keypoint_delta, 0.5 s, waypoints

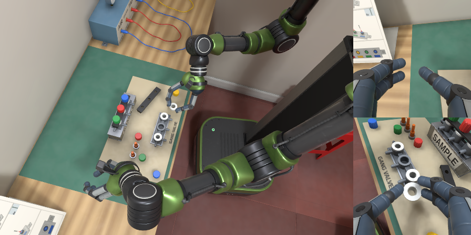R 81 810 426, -55 67 -50, -79 -22 58, 23, tips 0 -22 145, 12 17 146, -12 20 147. L -151 718 128, -73 68 6, 27 21 94, 20, tips 0 19 145, 12 -19 146, -12 -18 146. Camera 880, 10 90 42, 99 -11 0

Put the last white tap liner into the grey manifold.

R458501428489496508512501489t500502499i500500500m500497499 L499501499t500500500i500501500m500500500
